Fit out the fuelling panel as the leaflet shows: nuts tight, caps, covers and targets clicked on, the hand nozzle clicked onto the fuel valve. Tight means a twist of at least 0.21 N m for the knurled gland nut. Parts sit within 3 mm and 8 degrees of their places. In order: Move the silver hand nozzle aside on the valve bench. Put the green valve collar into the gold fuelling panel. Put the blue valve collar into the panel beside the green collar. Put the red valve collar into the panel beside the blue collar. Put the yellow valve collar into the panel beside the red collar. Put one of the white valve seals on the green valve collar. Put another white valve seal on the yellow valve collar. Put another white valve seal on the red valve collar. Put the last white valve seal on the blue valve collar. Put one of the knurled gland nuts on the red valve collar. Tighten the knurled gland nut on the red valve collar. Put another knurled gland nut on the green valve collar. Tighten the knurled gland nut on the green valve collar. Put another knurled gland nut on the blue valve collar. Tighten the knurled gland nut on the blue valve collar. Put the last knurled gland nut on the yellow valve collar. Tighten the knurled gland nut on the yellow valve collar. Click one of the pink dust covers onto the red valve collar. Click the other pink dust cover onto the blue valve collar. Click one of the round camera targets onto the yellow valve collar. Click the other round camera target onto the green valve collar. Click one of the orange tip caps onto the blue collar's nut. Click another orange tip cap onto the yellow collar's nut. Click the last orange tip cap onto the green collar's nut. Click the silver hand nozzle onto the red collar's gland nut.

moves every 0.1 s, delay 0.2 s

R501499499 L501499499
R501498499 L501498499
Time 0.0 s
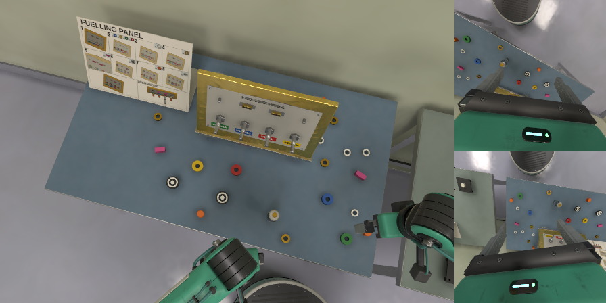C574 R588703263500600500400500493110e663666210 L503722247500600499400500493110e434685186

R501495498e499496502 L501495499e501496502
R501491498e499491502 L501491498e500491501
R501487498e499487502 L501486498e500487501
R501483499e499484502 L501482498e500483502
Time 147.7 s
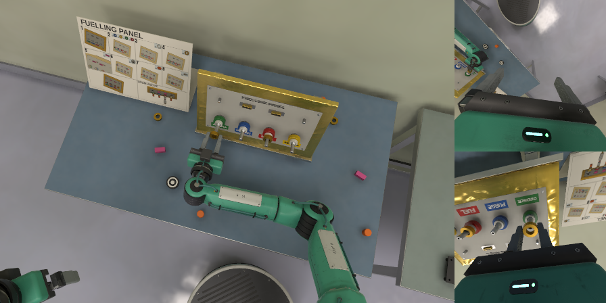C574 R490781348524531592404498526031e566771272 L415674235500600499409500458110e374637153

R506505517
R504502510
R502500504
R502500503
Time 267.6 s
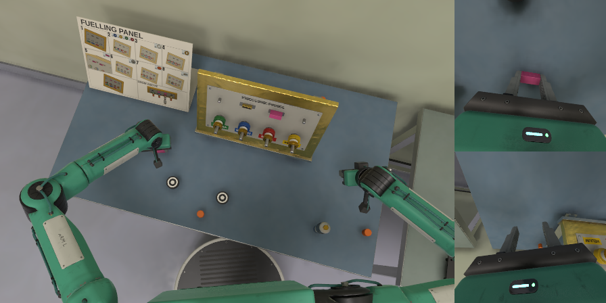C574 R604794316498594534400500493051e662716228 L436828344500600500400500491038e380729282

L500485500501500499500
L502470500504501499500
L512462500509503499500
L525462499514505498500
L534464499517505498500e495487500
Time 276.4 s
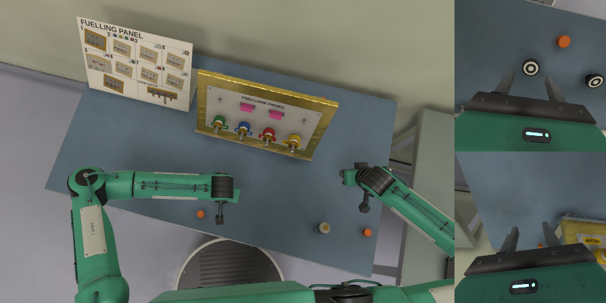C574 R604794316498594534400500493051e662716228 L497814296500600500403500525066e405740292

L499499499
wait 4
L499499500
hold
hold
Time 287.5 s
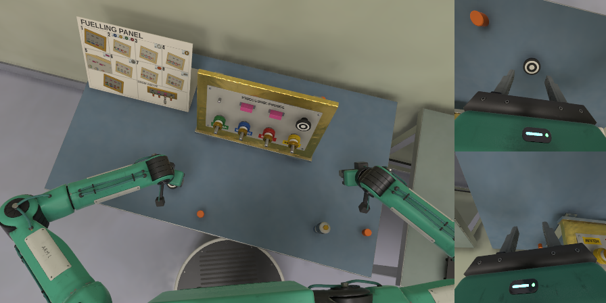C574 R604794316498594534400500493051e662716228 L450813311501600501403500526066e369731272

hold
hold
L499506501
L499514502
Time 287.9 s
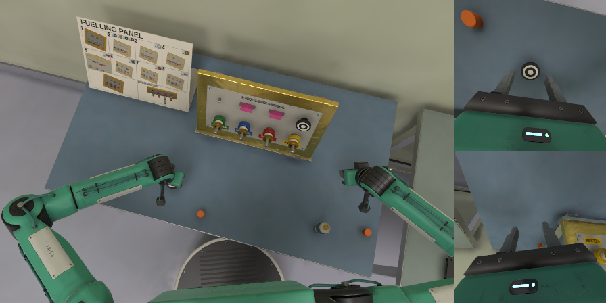C574 R604794316498594534400500493051e662716228 L450816311500600500403500526066e370731272

L500519501
L500518499
L499514499
L499509499
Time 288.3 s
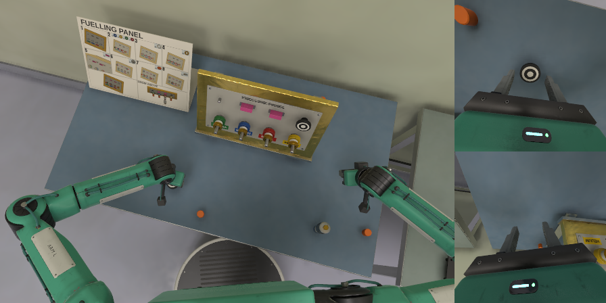C574 R604794316498594533400500493051e662716228 L450822312500600500403500526066e372735272

L499505499
hold
hold
L500499499500500500460
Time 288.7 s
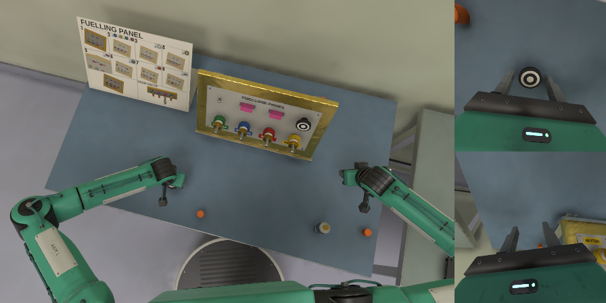C574 R604794316498594534400500493051e662716228 L450826312500600500403500526066e372736272

L500499499500500500460
L499499499500500500460
L499499499500500500490
L499499499500500500490
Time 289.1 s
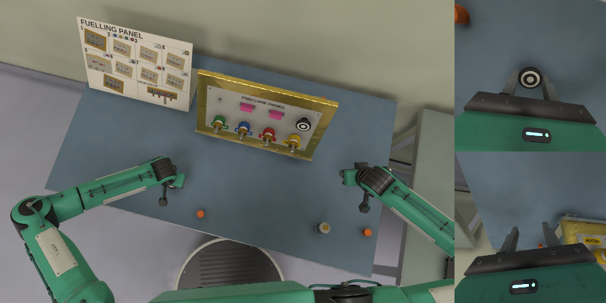C574 R604794316498594534400500493051e662716228 L450825312500600500403500526047e372736272

L500499499500500500490
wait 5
L499485499502500499500
L500471500504500499500e492485499
L506463506509500498500
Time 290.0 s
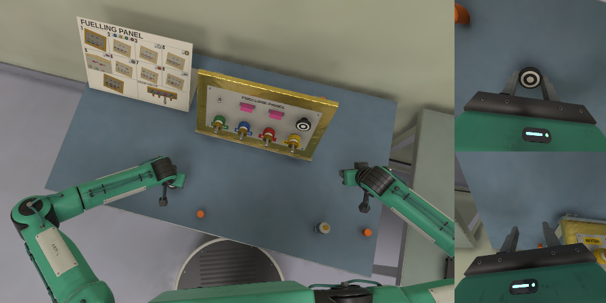C574 R604794316498594533400500493051e662716228 L450825312500600500403500526047e371736272

L512462512514500496500
L517465516517500495500
L520469518517500495500
L521471520518501495500
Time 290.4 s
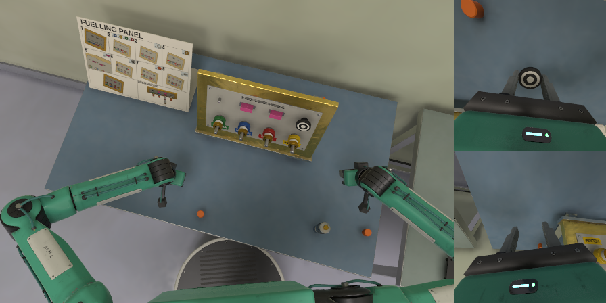C574 R604794316498594534400500493051e662716228 L454810315504599516403500526047e368730271

L520471520518501495500e503497505
L520470519518500495500
L520469518518500495500
L521469518518500495500
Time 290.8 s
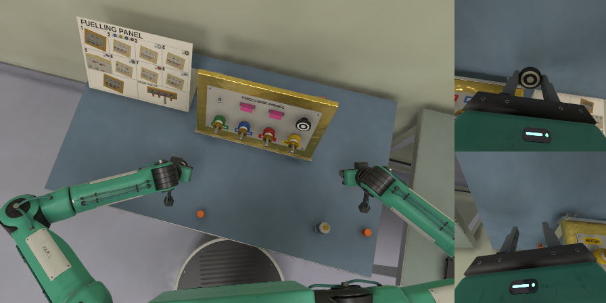C574 R604794316498594533400500493051e662716228 L463797324511591540404500526047e370729273

L520469518518500495500
L520469518518500496500
L521468519518500496500e511503510
L521468519518500495500e511503510
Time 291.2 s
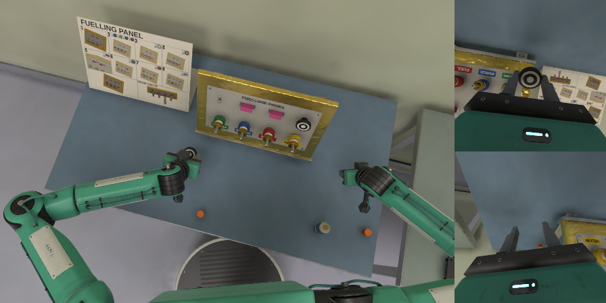C574 R604794316498594534400500493051e662716228 L472784332517576562404501526047e373732275

L521467518518501495500
L520467517518501495500
L520467518518500495500
L520470521518500495500e517507510
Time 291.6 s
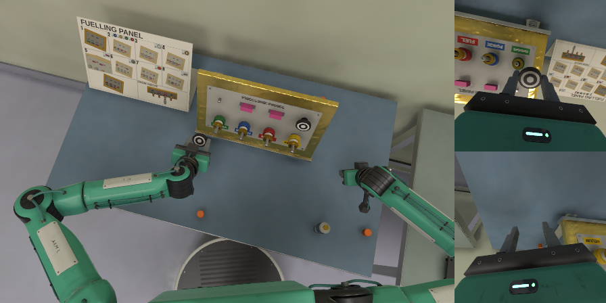C574 R604794316498594533400500493051e662716228 L482770341523556580404500527047e378734279

L519476525517500496500e518506511
L514489525511500497500
L508500522506500498500
L502502513
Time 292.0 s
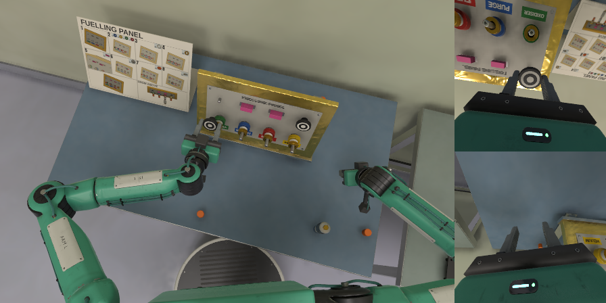C574 R604794316498594534400500493051e662716228 L490759351525534591404500527047e385737283

hold
L499499498
hold
hold
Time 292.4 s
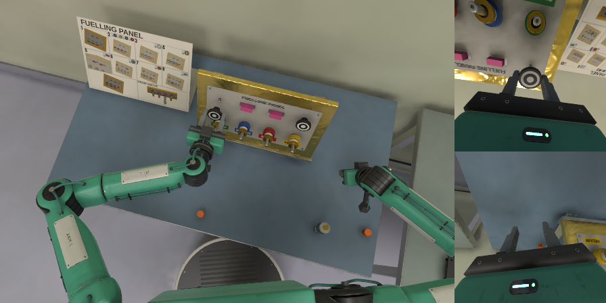C574 R604794316498594534400500493051e662716228 L492760356526530592404500527047e387738284

hold
L501502507
L502504515
L502504514e507498505
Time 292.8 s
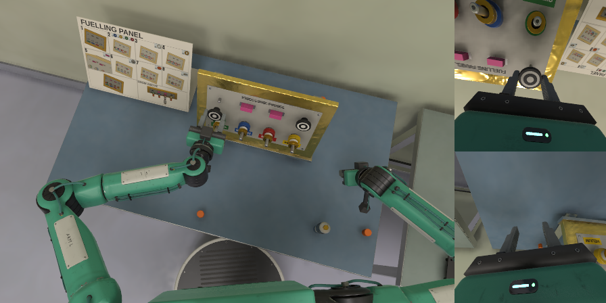C574 R604794316498594533400500493051e662716228 L492760356526531592404500527047e387738284

L501502510
L501501508
L502502507
L501501504
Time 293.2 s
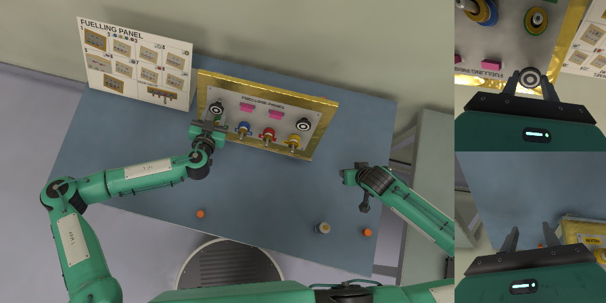C574 R604794316498594534400500493051e662716228 L493762362526531592404500527047e390738286

hold
hold
hold
hold
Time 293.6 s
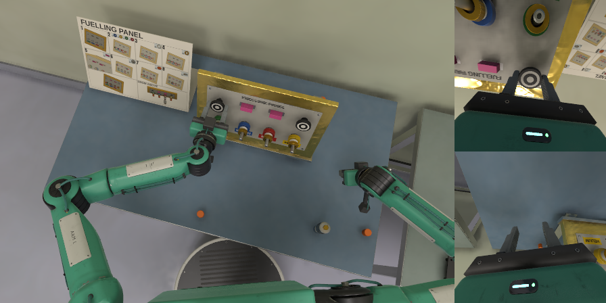C574 R604794316498594533400500493051e662716228 L494763364526531592404500527047e391738286

hold
L499499498
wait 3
L500500503
L501502508
L502503511
L503503510
L502503510
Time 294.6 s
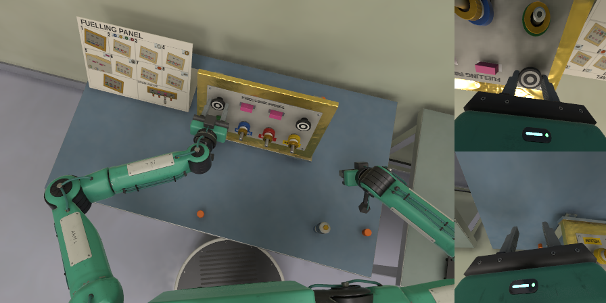C574 R604794316498594534400500493051e662716228 L495764366525531592404500527047e392739286

hold
hold
hold
L501501505e500497502
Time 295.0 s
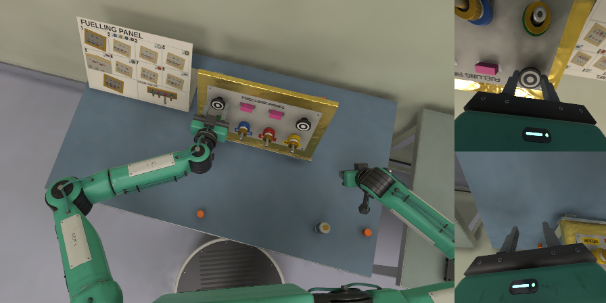C574 R604794315498594534400500493051e662717228 L495764366525531592404500527047e393739287

L499500501e498497501
L499499498e497499499
L499498496e498499499
L499498496
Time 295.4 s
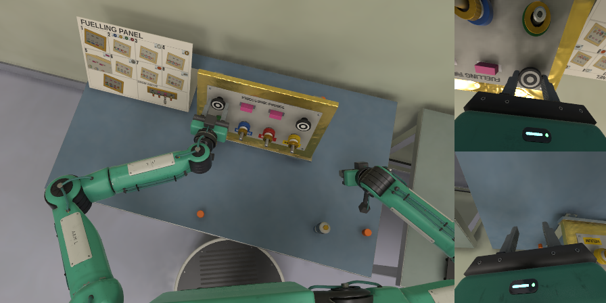C574 R604794316498594533400500493051e662717228 L495764366525531592404500527047e392738287

hold
L499498496
hold
L499498496500501500513
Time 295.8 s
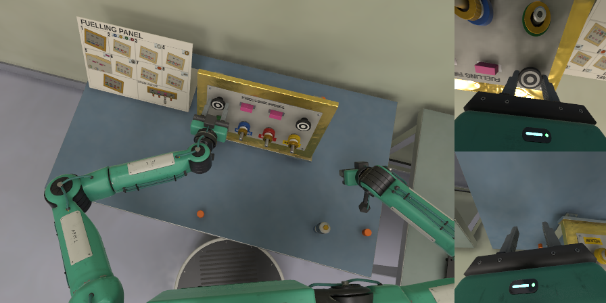C574 R604794316498594533400500493051e662716228 L495764366525531592404500527047e392738287

hold
hold
hold
L498499497
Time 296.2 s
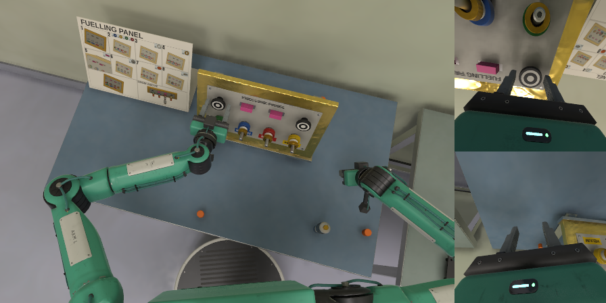C574 R604794316498594534400500493051e662716228 L494763365526531592404500527060e391738286

L496495486499500500500
L492493472497500500500
L489500462491500502500e486493494
L489510457486499504496e488490497
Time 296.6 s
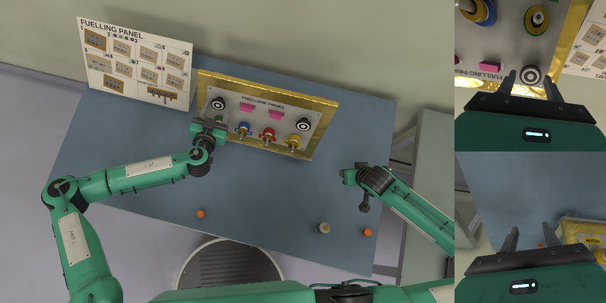C574 R604794316498594533400500493051e662716228 L493762360526533591404500527060e388738285

L491519458483499505500e492493498
L492524461482500505493e494497497
L492526462482500505500e495499497
L492526461482500504495e497499498
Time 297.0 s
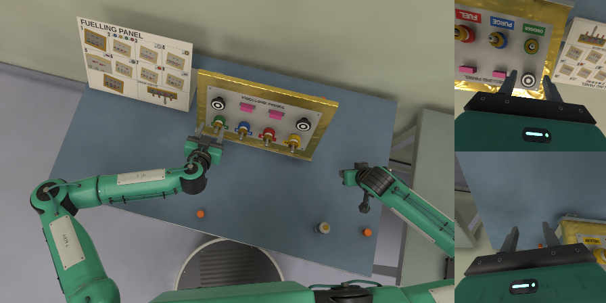C574 R604794316498594534400500493051e662716228 L489769343523554581404500527051e384735283

L492526460482500504500e498500498
L491526460482500505500e499502498
L491526460482499505500e500503498
L491526460482499505500
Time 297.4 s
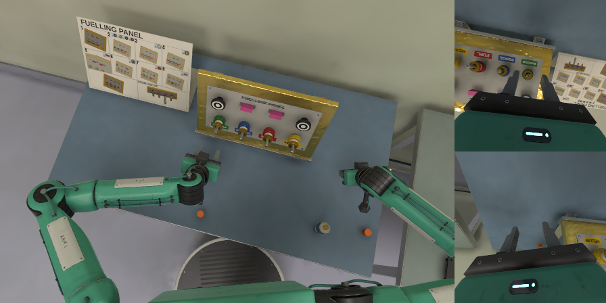C574 R604794316498594534400500493051e662716228 L485780326518574564404501527046e382735282

L491526459482500505500
L491525458482500505497
L491524458482500505500e501506498
L491525458482500505500e501506498
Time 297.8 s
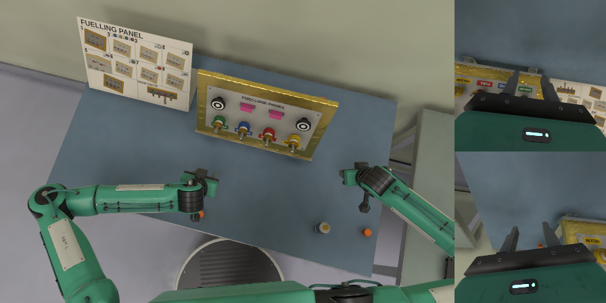C574 R604794316498594534400500493051e662716228 L482791309512590543404500526044e382738280

L491524459482500505500
L491525459482500505500
L492528461482499504500
L493531465483499504500
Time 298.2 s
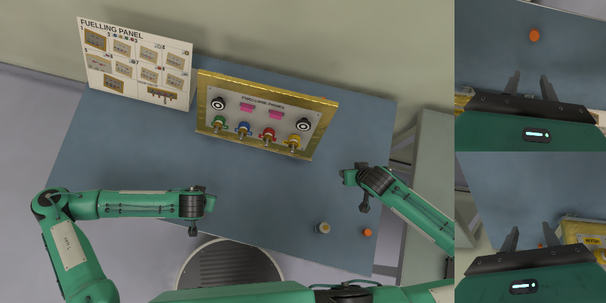C574 R604794316498594533400500493051e662716228 L478802291505598518404500526043e382742278

L495531477489500503500
L497526491495500502500
L498515498e502503500
hold
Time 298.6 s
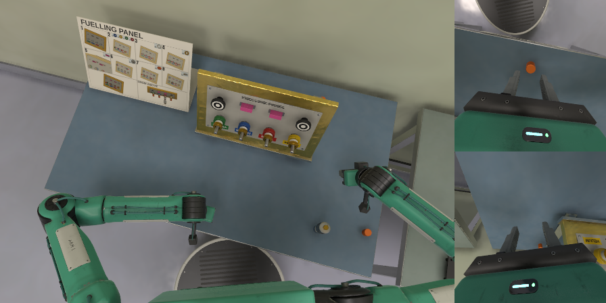C574 R604794316498594534400500493051e662716228 L476815282500600501403500526043e384748275

hold
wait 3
L500499500
hold
L499500500
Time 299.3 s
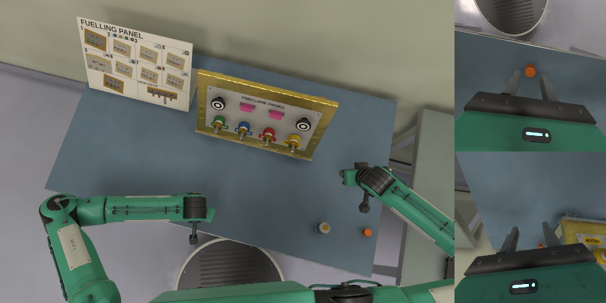C574 R604794316498594534400500493051e662716228 L476816282500600500403500526043e384748275

hold
hold
L499507500
L499516501
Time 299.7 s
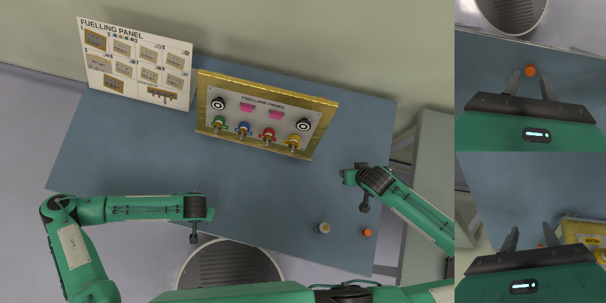C574 R604794316498594534400500493051e662716228 L476816282500600500403500526043e384748275

L499520500
L499520499499500499500
L499516499
L499512499
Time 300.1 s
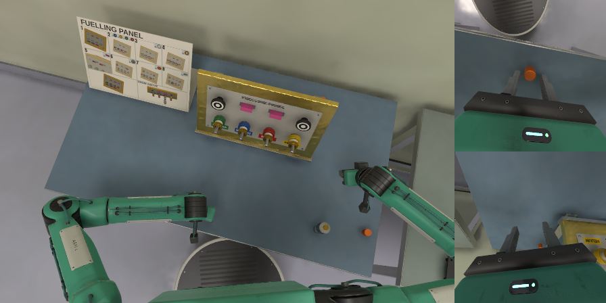C574 R604794316498594533400500493051e662716228 L476824282500600500403500526043e385751274

L499506499
hold
hold
L500499499501500500460
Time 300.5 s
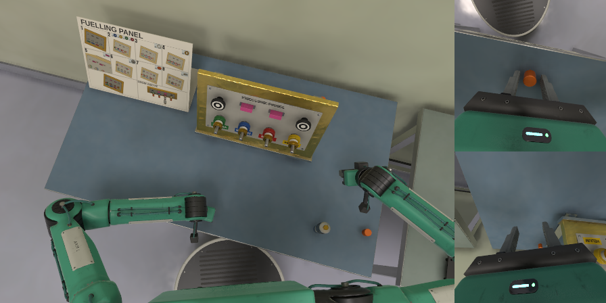C574 R604794316498594534400500493051e662716228 L476828282500600499403500526043e385753273

L500499499501500500460
L499499499500500500471
hold
hold
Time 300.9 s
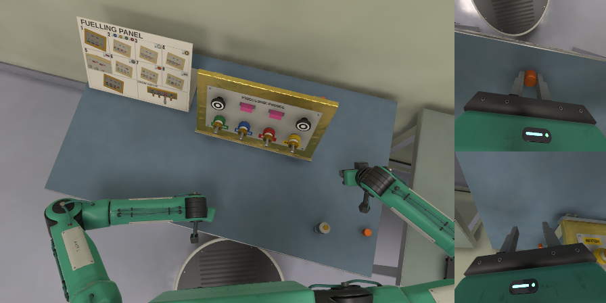C574 R604794316498594534400500493051e662716228 L476828282500600500403500526025e385753273

hold
L500485499502500500500
L501471501504500499500e496488506
L505466507509501497500e497486507
L510468514514501496500
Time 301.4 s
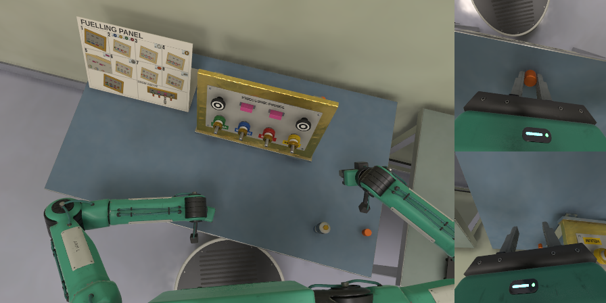C574 R604794316498594533400500493051e662716228 L476824283500600502403500526025e384750274

L513473520517500496500
L516478522517500495500
L517480522518500495500
L516480522518500495500
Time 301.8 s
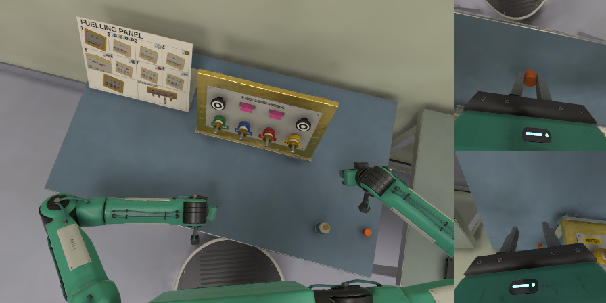C574 R604794316498594534400500493051e662716228 L481811290506597522403500526025e385748276

L515480522518500495500
L516479522518500495500e509499507
L517479522518500495500e510499508
L516479523518500495500e510501507
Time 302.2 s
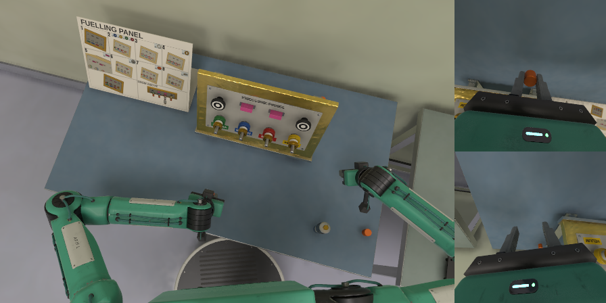C574 R604794316498594534400500493051e662716228 L488803300513588546404501526025e389748279

L516479522518501495500e510502506
L516478522518501495500
L516477521518500495500
L516477521518500495500
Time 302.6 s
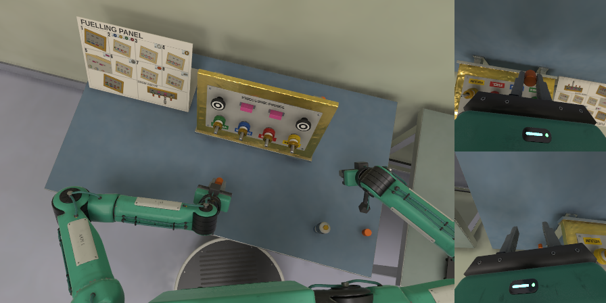C574 R604794316498594533400500493051e662716228 L496794310519572567404501527025e393749281

L516477521518500496500e513502506
L516477522518500495500e514500507
L517479525518500495500e514500507
L516484528516501496500e514501506
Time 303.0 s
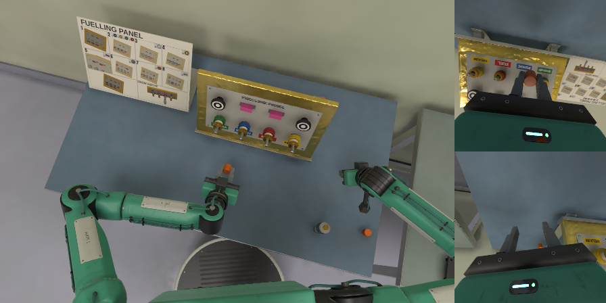C574 R604794316498594534400500493051e662716228 L503784319524550583404500527025e398750284

L512493527511500497500e511500506
L507501523506500498500e508500504
L502503513
hold
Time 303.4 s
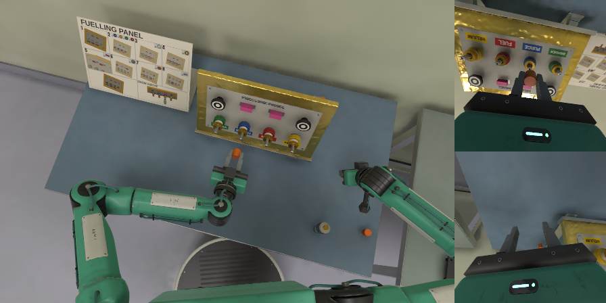C574 R604794316498594533400500493051e662716228 L510780331526532591404500527025e403750286

hold
hold
hold
hold
